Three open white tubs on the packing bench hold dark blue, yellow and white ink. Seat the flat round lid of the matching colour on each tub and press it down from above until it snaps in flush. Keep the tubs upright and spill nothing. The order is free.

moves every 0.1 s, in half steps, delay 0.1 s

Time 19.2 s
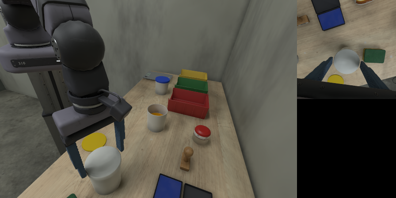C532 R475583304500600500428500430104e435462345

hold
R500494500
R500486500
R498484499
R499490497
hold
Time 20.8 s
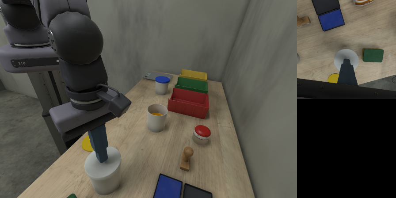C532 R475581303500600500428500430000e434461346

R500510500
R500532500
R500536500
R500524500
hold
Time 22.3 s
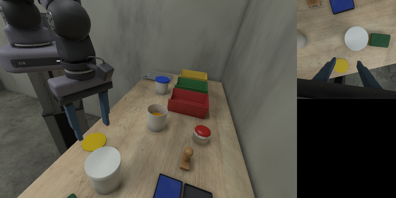C532 R463577325500600499433500426083e427447357

R465580560502494501529
R472572547500494500500
R480558537500494500500
R486542527
R489530519500498500500
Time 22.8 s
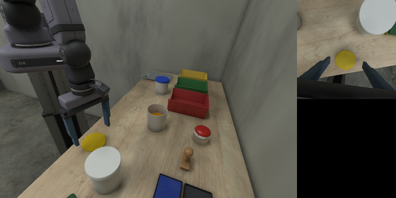C532 R456594337500600500437500422112e434453355

R494516511
hold
hold
hold
R498520499500500500492
R496540499
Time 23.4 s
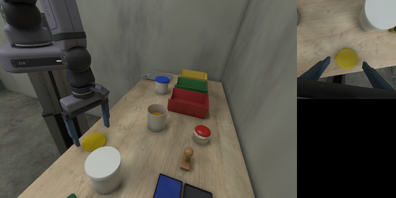C532 R455598340500600500438500422112e436455355

R498540499
R501528498
R500520500
R497514501
hold
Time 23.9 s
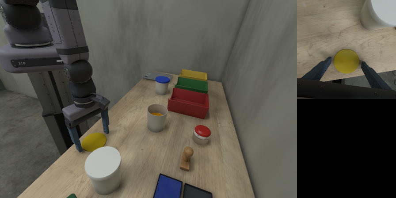C532 R454607340500600500438500422104e440462351

R500502500
hold
hold
R500500500500500500472
hold
hold
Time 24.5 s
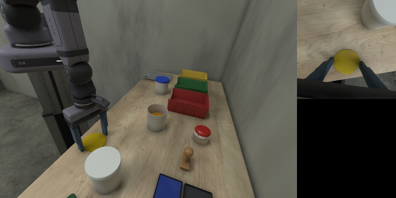C532 R454608340500600500438500422091e440462351

hold
R506488502
R515466506500496500500
R528442510500492500500
R539422515502488501500
R549414518502484501500
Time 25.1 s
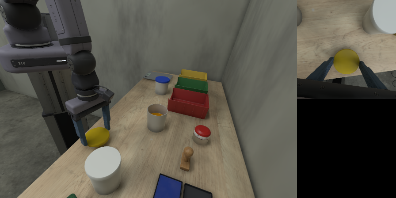C532 R458599341500600500441500419090e438457355

R556416521500482500500
R566424524500482500500
R573434527502482501500
R583446530502480501500
R590458533502480501500
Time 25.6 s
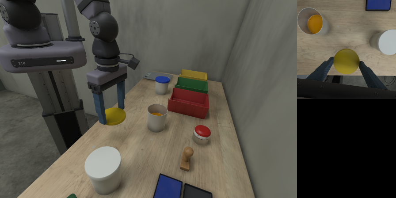C532 R473579347500600499454499411090e434447368

R594472535501480498500
R596486535501482498500
R598494536501484498500
R599498537501484498500
R590500533501486498500
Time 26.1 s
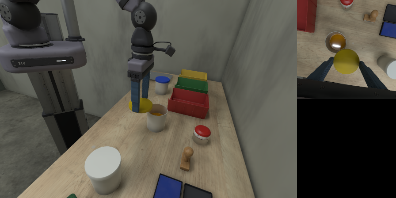C532 R501572358500600500471500404090e443452374

R575502528501488498500
R556500521501492498500
R541500515500494500500
R526500510
hold
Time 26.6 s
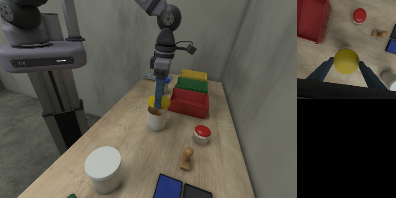C532 R517572364499600500480500402090e452463377

R502500501501500498500
hold
hold
R496516500
R490532503
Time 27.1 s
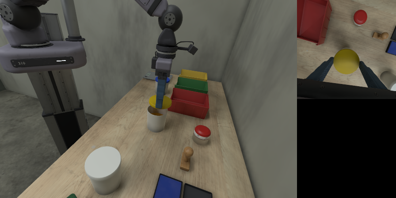C532 R518573364500600500480500402090e453464377

R490540503
R493534502
R497528501
R500520500
R500514500
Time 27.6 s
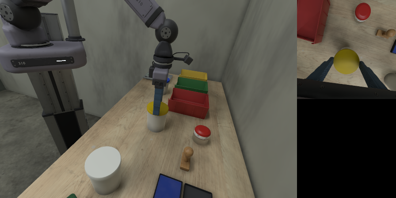C532 R516582365500600500480500402090e455467377

R500508500
R500504500
hold
hold
R500500500500500500514
hold
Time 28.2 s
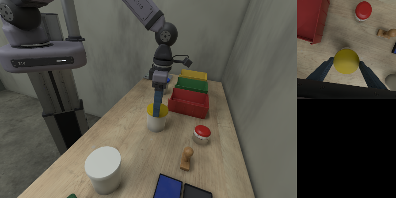C532 R516583365500600500480500402090e455468377

hold
hold
R500498500
R500490500
R500484500
R498488499
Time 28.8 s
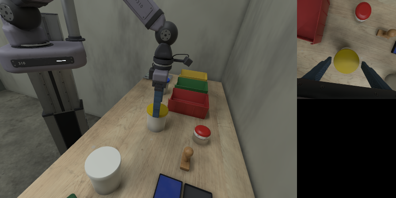C532 R516582365500600500480500402104e455467377

hold
hold
R500500500500500500460
R500500500500500500460
R500498500500500500460
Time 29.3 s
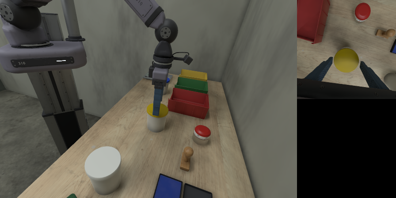C532 R516581365500600500480500402095e454466377

R500500500500500500460
R500500500500500500460
R500500500500500500472
hold
hold
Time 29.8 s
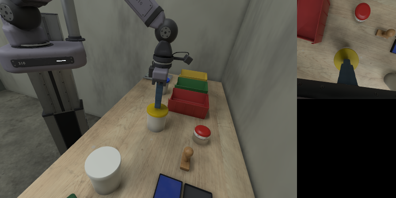C532 R516581365500600500480500402000e454466377

R500504500
R500522500
R499538502
R500530500
hold
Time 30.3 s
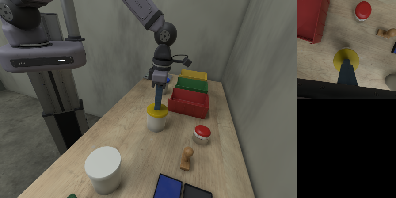C532 R516583365501600500480500402000e455468377

hold
R500502500
R499476502
R497452501
R490434503500500500540
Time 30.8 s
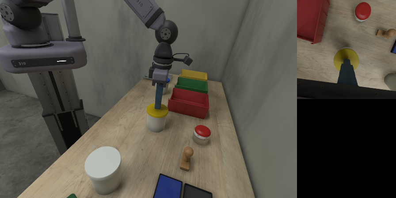C532 R516582365500600500480500402000e455467377

R473426505500500500540
R460424509500500500540
R456434509500500500540
R460448509499500502540
R470464506499500502540
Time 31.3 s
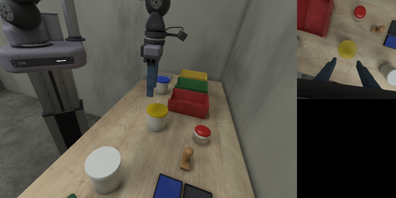C532 R507562366501600500480500402080e444452379

R480476503501500503540
R489488502502500501519
R496496500
hold
hold
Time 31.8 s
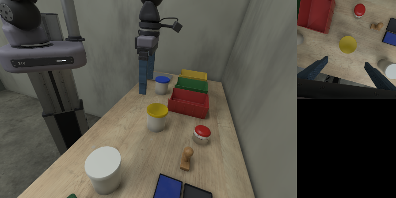C532 R503557367500600500480500402128e439447380

hold
hold
hold
hold
hold
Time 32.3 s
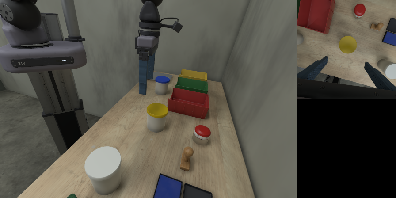C532 R503557367500600500480500402128e439447380

hold
hold
hold
hold
hold
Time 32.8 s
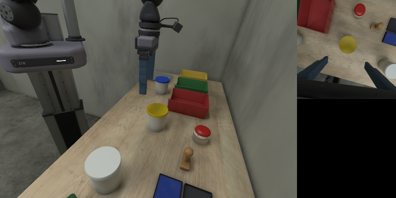C532 R503557367500600500480500402128e439447380

done
